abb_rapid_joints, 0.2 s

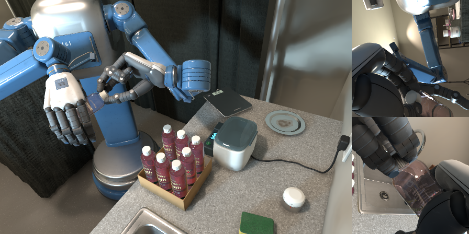R joints 78 19 -68 109 -147 90 -115, 761 94 279, 27 6 -96, 94 21 28, 54, tips 21 27 177, 30 103 178, 6 102 178, -18 103 173, -39 104 155. L joints 51 25 -8 81 129 -104 -110, 719 180 376, 20 -93 -31, 86 32 -40, 17, tips 22 -49 176, 34 -87 178, 8 -88 177, -14 -61 79, -31 -60 72. Torso joints 434. Camera 1330 310 749, -76 9 -64, 19 98 -10
T_ROB_R: MoveAbsJ [77.6,18.8,-68.3,108.8,-146.6,89.9,-115.3], vmax, fine, tool0;
T_ROB_R: g_MoveTo 54.1;
T_ROB_R: Set_thumb [21.2,27.0,176.8];
T_ROB_R: Set_index [29.6,102.6,177.8];
T_ROB_R: Set_middle [6.0,102.2,178.0];
T_ROB_R: Set_ring [-17.5,102.7,172.7];
T_ROB_R: Set_little [-39.3,104.5,155.0];
T_ROB_L: MoveAbsJ [50.9,25.3,-8.1,80.5,129.1,-103.6,-109.9], vmax, fine, tool0;
T_ROB_L: g_MoveTo 17.2;
T_ROB_L: Set_thumb [21.6,-49.0,176.1];
T_ROB_L: Set_index [34.1,-87.3,177.8];
T_ROB_L: Set_middle [8.1,-87.7,177.4];
T_ROB_L: Set_ring [-14.3,-60.7,79.2];
T_ROB_L: Set_little [-31.2,-59.8,72.1];
Set_torso [433.9];

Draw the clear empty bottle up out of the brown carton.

T_ROB_R: g_MoveTo 45.9;
T_ROB_R: Set_thumb [21.2,32.0,176.8];
T_ROB_R: Set_index [29.6,98.6,177.8];
T_ROB_R: Set_middle [6.0,97.2,178.0];
T_ROB_R: Set_ring [-17.5,97.7,172.7];
T_ROB_R: Set_little [-39.3,99.5,155.0];
T_ROB_L: g_MoveTo 2.3;
T_ROB_L: Set_thumb [22.6,-74.0,167.1];
T_ROB_L: Set_index [31.1,-71.3,172.8];
T_ROB_L: Set_middle [7.8,-74.3,171.6];
T_ROB_L: Set_ring [-14.8,-60.5,79.5];
T_ROB_L: Set_little [-30.5,-59.5,72.5];
